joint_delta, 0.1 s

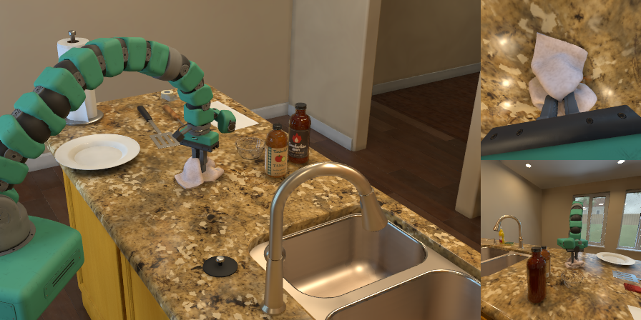R joints 41 18 -8 16 11 21 -19, 579 -329 28, 1 1 -100, 24 97 1, 12. Torso joints 385. Camera -1020 -875 883, 87 23 -44, 26 -97 1

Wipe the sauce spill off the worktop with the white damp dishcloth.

R512519498473480518517494
